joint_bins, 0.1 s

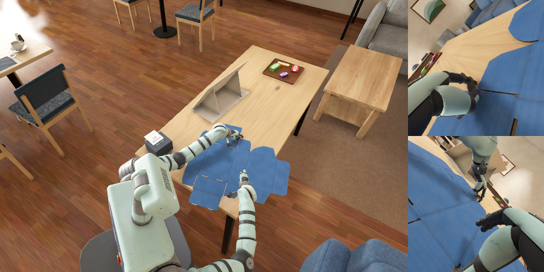R joints 68 15 -52 72 62 -45 14, 585 141 26, 17 29 -94, 49 80 33, 81, tips 13 -10 103, 18 89 104, 3 89 105. L joints 51 28 13 60 33 -69 23, 703 420 -1, 14 3 -99, -96 -22 -14, 0, tips 27 -65 79, 24 -93 102, 5 -34 54. Torso joints 176. Base. Camera 121 -402 1195, 27 59 -76, 91 -42 -1

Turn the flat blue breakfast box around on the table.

129 126 128 125 129 129 127 255 128 128 128 128 128 128 128 128 128 125 127 129 133 129 125 129 0 128 128 128 128 128 128 128 128 128 128 128 128 128
